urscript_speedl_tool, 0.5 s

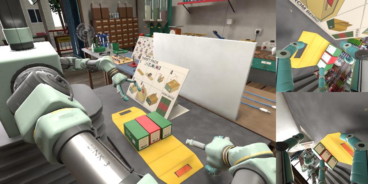R 224 456 426, -9 63 77, -82 39 -41, 108, tips 0 -62 146, 54 31 146, -53 31 146. L -63 430 825, 56 72 -40, 83 -49 28, 108, tips 0 62 147, 53 -31 147, -53 -31 147. Base. Camera 532, -2 44 90, 100 4 0

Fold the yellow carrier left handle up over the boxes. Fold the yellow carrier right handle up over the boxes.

speedl(in_tool([-0.001, 0.000, 0.000, 0.00, 0.00, 0.00]), a=5) # right
rq_move(61) # right
set_thumb([0.000, 0.000, 0.000]) # right
set_index([0.000, 0.000, 0.000]) # right
set_middle([0.000, 0.000, 0.000]) # right
speedl(in_tool([0.042, -0.015, 0.030, -0.12, -0.11, -0.40]), a=5) # left
rq_move(61) # left
set_thumb([0.000, 0.000, 0.000]) # left
set_index([0.000, 0.000, 0.000]) # left
set_middle([0.000, 0.000, 0.000]) # left
set_base([0.000, 0.000, 0.000])
